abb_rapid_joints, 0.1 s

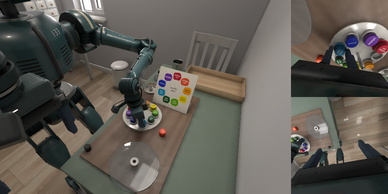R joints 116 47 -91 98 -70 105 -126, 438 -220 338, 0 0 -100, 0 -100 0, 110. L joints 71 35 -89 112 61 -92 -63, 420 132 48, 16 14 -98, -64 77 0, 37. Torso joints 369. Base. Camera 653 -244 566, -38 67 -64, 87 49 0
T_ROB_R: MoveAbsJ [115.8,47.1,-91.0,98.4,-69.5,104.8,-126.1], vmax, fine, tool0;
T_ROB_R: g_MoveTo 110.0;
T_ROB_L: MoveAbsJ [70.6,35.0,-89.0,111.5,60.6,-92.0,-63.4], vmax, fine, tool0;
T_ROB_L: g_MoveTo 37.5;
Set_torso [369.2];
Set_base [0.0,0.0,0.0];

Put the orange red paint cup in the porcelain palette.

T_ROB_R: MoveAbsJ [115.8,47.0,-91.0,98.4,-69.5,104.8,-126.1], vmax, fine, tool0;
T_ROB_L: MoveAbsJ [72.1,35.2,-87.1,109.7,64.0,-92.4,-66.1], vmax, fine, tool0;
T_ROB_L: g_MoveTo 43.4;
Set_base [-0.1,0.0,0.0];
